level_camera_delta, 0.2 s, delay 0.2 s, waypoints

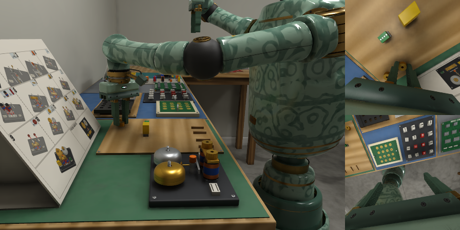R 91 -36 1145, 0 100 0, -6 0 100, 110. L -155 244 803, 0 100 0, -72 0 -69, 21. Base. Camera 266, 0 27 96, 100 -1 0

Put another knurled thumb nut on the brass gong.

R501500500500500500500 L530450440500491500495 B500500500
